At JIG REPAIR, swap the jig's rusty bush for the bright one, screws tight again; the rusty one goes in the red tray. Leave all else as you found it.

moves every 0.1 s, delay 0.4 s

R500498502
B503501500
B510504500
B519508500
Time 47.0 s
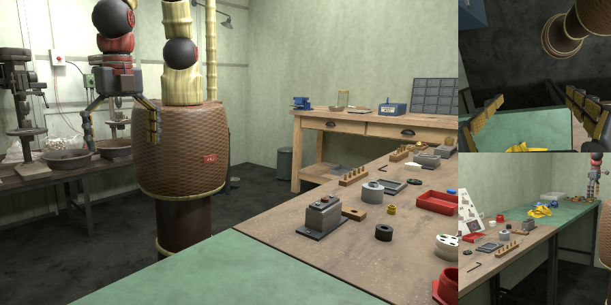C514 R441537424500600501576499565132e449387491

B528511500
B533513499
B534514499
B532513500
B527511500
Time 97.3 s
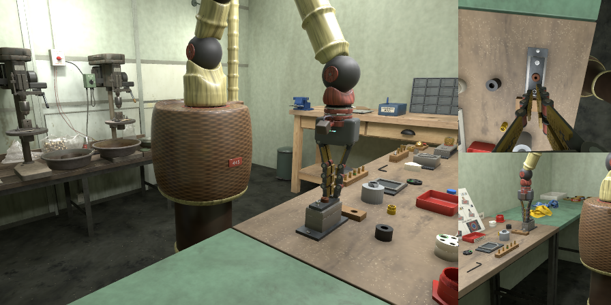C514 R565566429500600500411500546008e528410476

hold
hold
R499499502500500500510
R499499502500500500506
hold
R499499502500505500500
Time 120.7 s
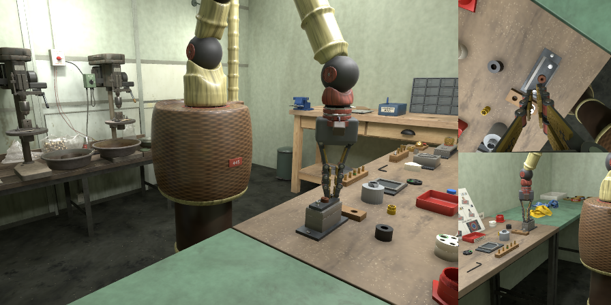C514 R565566430500600500402500519009e528410476

R501499497500560500500
R500499497500561499500
R499498497500561499500
R498498497500560499500
R497498497500560500500
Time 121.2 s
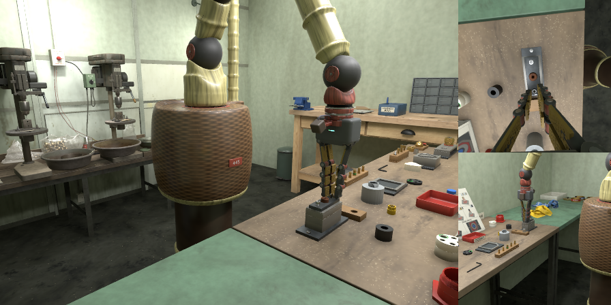C514 R566566429500600500443500582014e528410476

R497499498501560500493
R497499498500556499500
R497499499500548499500
R497498500500530500500
R498498500500509500500
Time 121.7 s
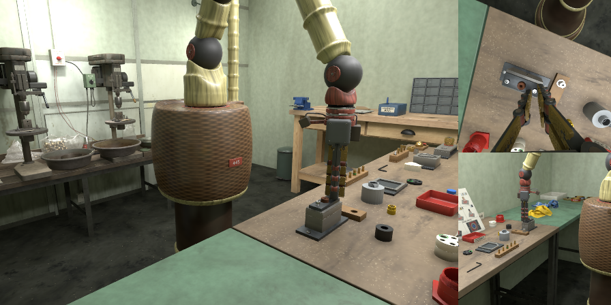C514 R566566427500600500558501582014e528411475

R500498501500479500500
R501498502500453500500
R501498503500441500497
R501498503500440500497
R500498504500440500497
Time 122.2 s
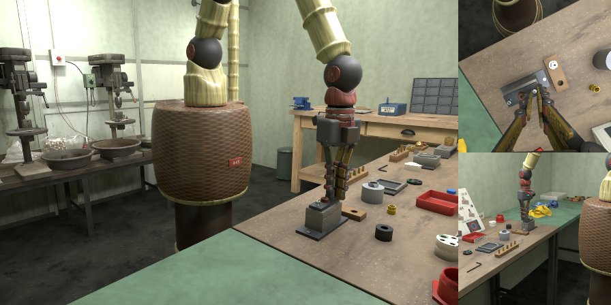C514 R565566427500600500591500541009e528411475

R499498504500439500497
R498498504500439500497
R498498504499440501497
R497498503499440501497
R497498503500440500500
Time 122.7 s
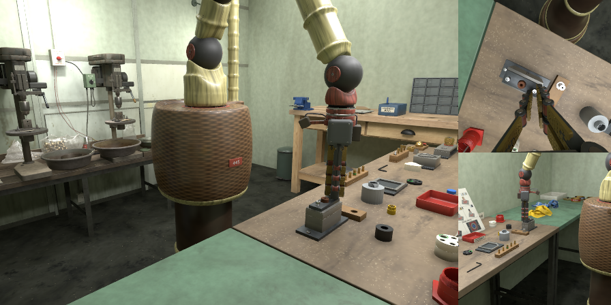C514 R566566428500600500508500600009e528411476

R496498502500444500497
R496498501500452500505
R497498501500470501500
R498498501500491501500
R500498500500521500500
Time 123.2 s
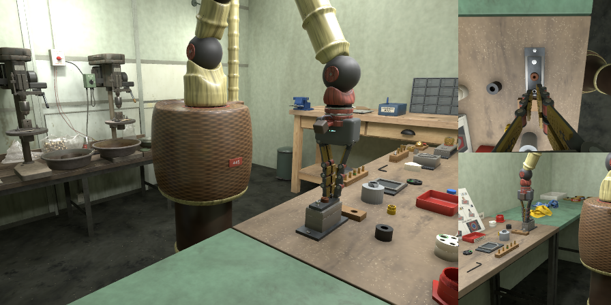C514 R566566429500600500420500561009e528410476

R501498499500547499500
R502499498500559499500
R501499498500560500500
R501499498500560500500
R501498497500561499500
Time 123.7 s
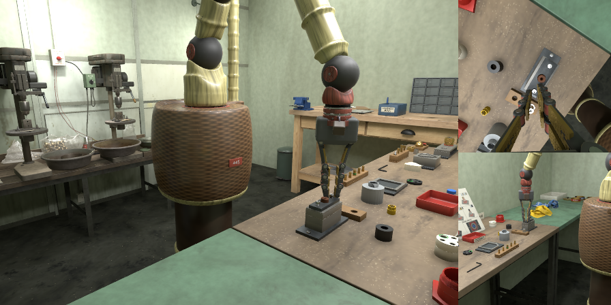C514 R565566430500600500405500531014e528410477

R499498497500561499500
R498498497501560499500
R497498497501560500500
R497498497500560500493
R497499498500557500500
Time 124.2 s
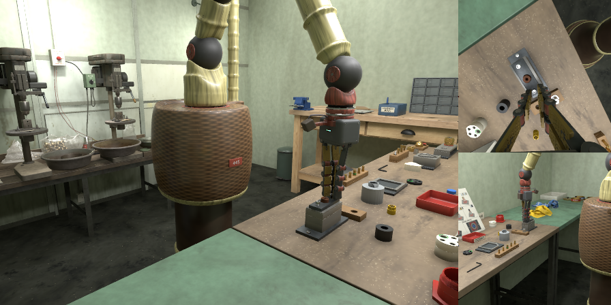C514 R566566428500600500484500599014e528411476

R497499499500550499500
R497498500500531499500
hold
hold
hold
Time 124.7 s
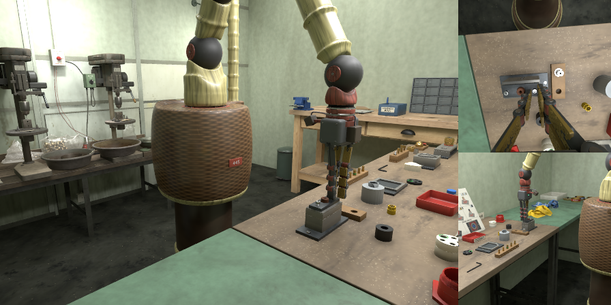C514 R566566427500600500580500560014e528411475

hold
R499499500500500500496
hold
hold
R500499501500475500500
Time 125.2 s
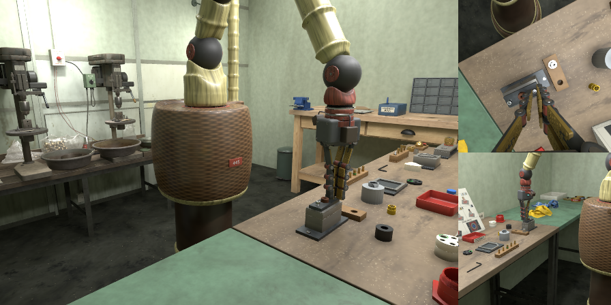C514 R565566427500600500593500536009e528411475

R501499502500451501500
R501499503500441501500
R501499503500440500500
R500499504500439500500
R499499504500439500500
